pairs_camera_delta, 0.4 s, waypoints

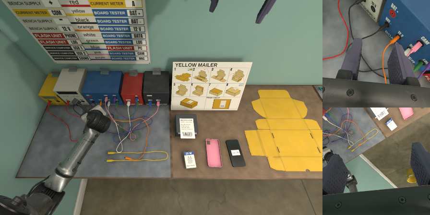R 172 -224 329, 0 48 88, 90 38 -21, 94. L -361 12 741, -58 -29 76, 73 -60 33, 41. Base. Camera 823, 0 -48 -88

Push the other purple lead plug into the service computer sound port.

R: position x=+0 y=+0 z=+0 | L: position x=+23 y=+95 z=+64 rotation rx=-0.1 ry=-13.9 rz=-25.6 | base forward=+0 left=+0 turn_left=+0.0
